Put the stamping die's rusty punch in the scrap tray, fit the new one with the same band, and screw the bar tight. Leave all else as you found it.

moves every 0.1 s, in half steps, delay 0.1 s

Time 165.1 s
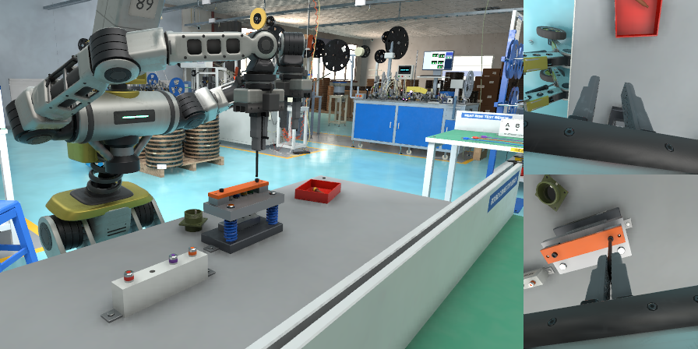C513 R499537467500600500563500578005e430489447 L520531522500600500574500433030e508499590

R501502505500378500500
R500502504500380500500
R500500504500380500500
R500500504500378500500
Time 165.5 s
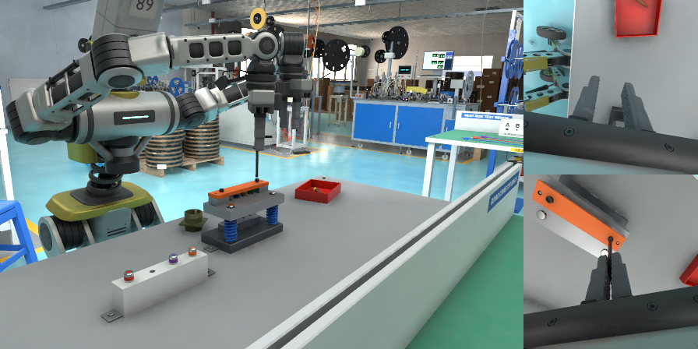C513 R500537467500600500480500598005e431492446 L520531522500600500574500433030e508500590

R498500503500378500500
R496502502500380500500
R496502502502380501500
R497500501500378500500
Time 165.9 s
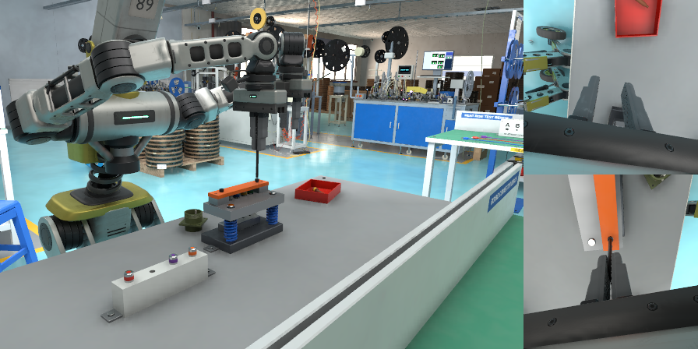C513 R499537468500600500411500546005e432494445 L520531522500600500574500433030e508500589

R497500501500378500500
R496500500500380500500
R496502500500380500500
R497502498500378500500e499504495
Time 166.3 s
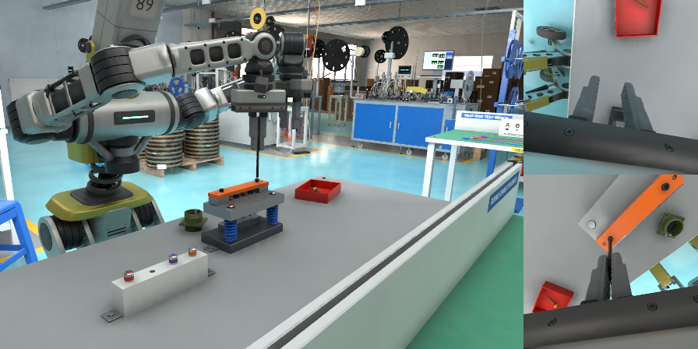C513 R498537468500600500408500460005e432497443 L520531522500600500574500433030e508500589

R497500498500386500500
R498500499500428500500
hold
R500500500500496500500
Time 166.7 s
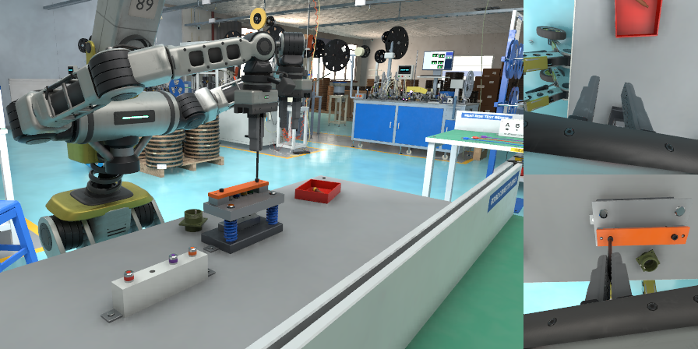C513 R498537468500600500451500413005e432498442 L520531522500600500574500433030e508500589

hold
R500500500
R500506500
R500510500
R500508500
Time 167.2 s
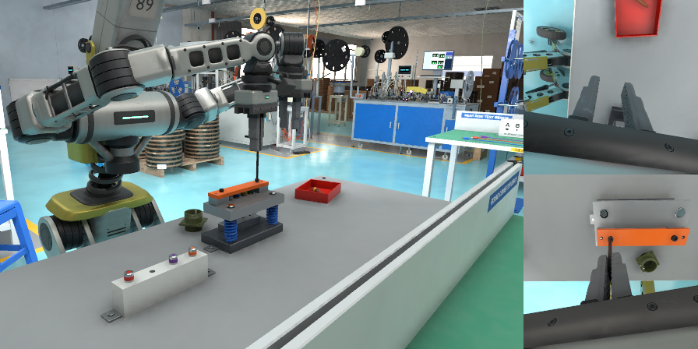C513 R498538468500600500451500413005e432498442 L520531522500600500574500433030e508500589

R500504500
hold
hold
R502502501500548500500
R503502502500598500500
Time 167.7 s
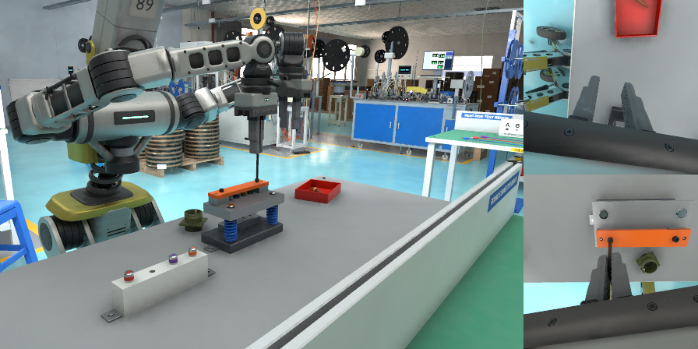C513 R498539468500600500451500413005e432499442 L520531522500600500574500433030e508500589

R503502502500620500500
R504502500500622500500
R504502500500622500500
R504502500500622500500
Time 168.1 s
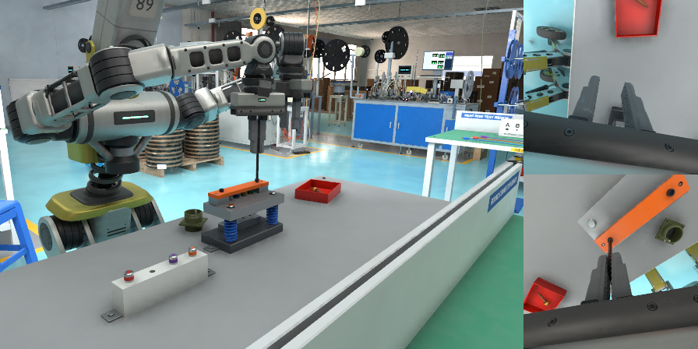C513 R498539468500600500404500473005e432497443 L520531522500600500574500433030e508500589

R504502498500620500500
R504502498500620500500e498484508
R504502498499622502500
R502502497499622502500
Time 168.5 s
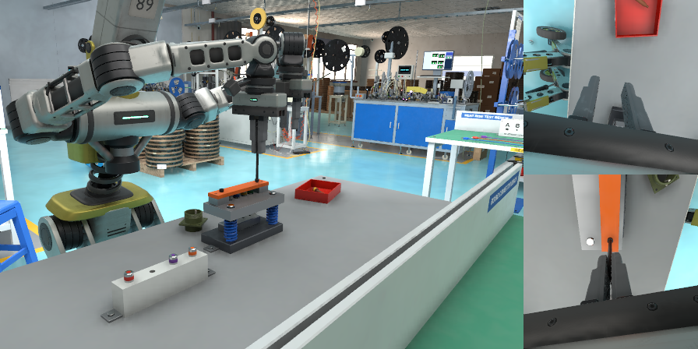C513 R499539468500600501418500557005e432495444 L520531522500600500574500433030e508500589

R500502496500620500500
R500502496500620500500
R500502496499622502500
R499502495499622502500
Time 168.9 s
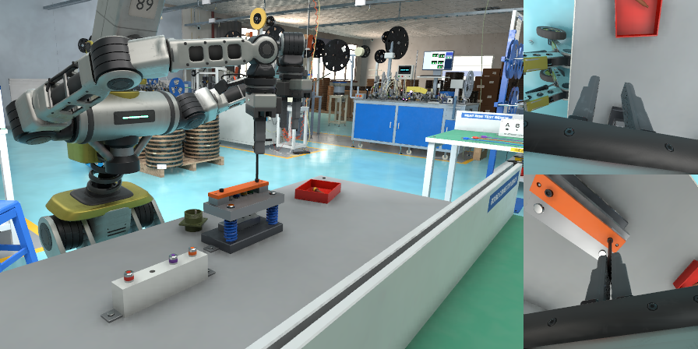C513 R500539468500600501481499598005e431493445 L520531522500600500574500433030e508500590

R498502496499622502500
R496502495500620500500
R497502498499620502500e490480508
R496502500499622502500
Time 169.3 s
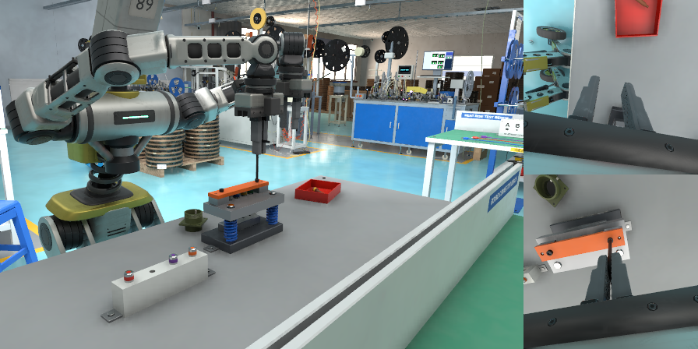C513 R499539467500600501573499569005e430490446 L520531522500600500574500433030e508500590

R496502500499622502500
R496502500499620502500
R495502501499620502500
R496502502499622502500
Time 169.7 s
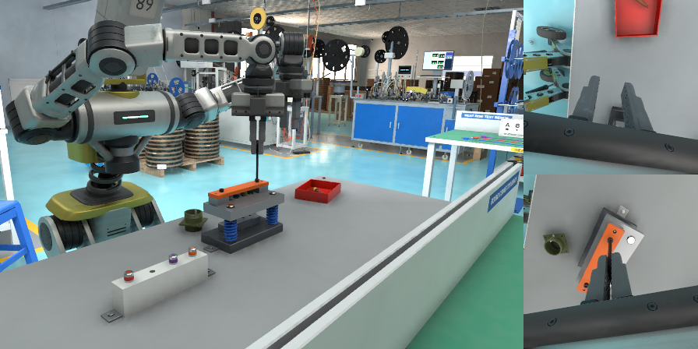C513 R499539466500600500599500487005e429486448 L520531522500600500574500433030e508499590

R496502502500622500500
R498500503500614500500
R499492502500572500500
R499482502500518500500
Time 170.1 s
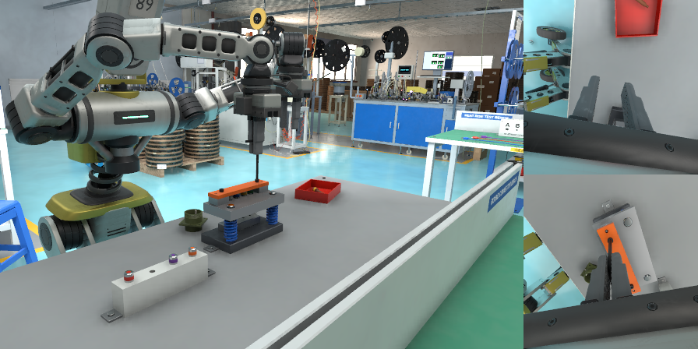C513 R498539467500600500554500416005e427482451 L520531522500600500574500433030e508500590

R501484498500454500500
R502494497500406500500
R505502496500384500500
R504500498500380500500
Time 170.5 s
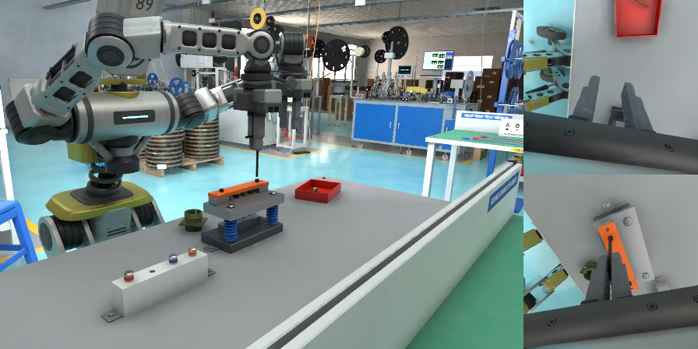C513 R498536467500600500572500430005e428483450 L520531522500600500574500433030e508499590

R503500499500380500500e506512494
R503500499500380500500
R504500500500380500500
R504500500500380500500
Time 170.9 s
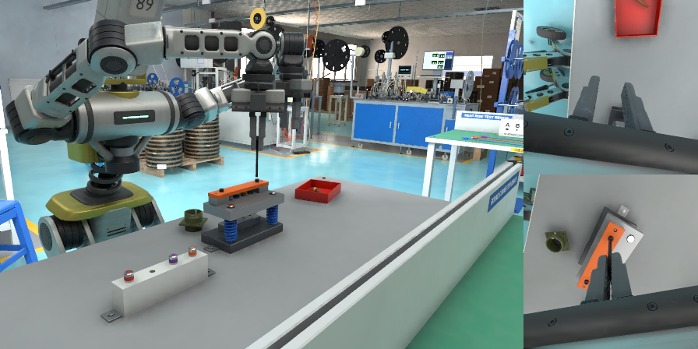C513 R499537467500600500599500511005e429486448 L520531522500600500574500433030e508499590

R503502502500378500500
R503502502501378498500
R503500502501380498500
R502500504500380500500
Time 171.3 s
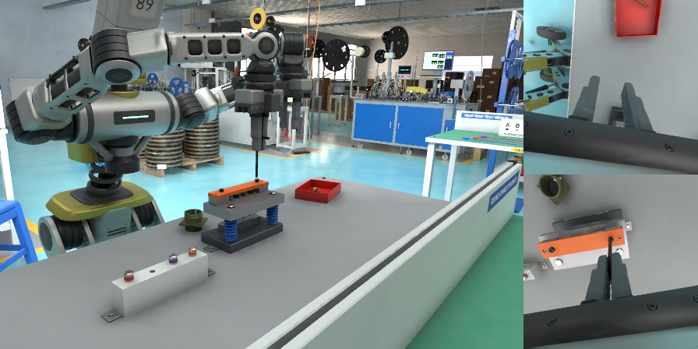C513 R499537467500600500554500584005e431490447 L520531522500600500574500433030e508499590

R500500504498380499500
R500502504500378500500
R498502503500378500500
R500502504500380500500
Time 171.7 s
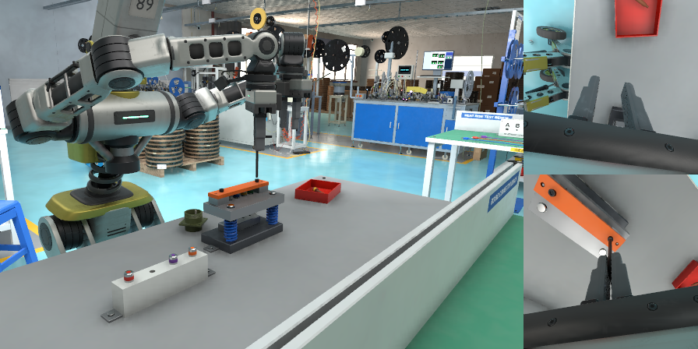C513 R500537467500600500470500595005e432493446 L520531522500600500574500433030e508499590

R498500503500380500500
R496500502500378500500
R495500501500378500500e500506493
R495502501500380500500
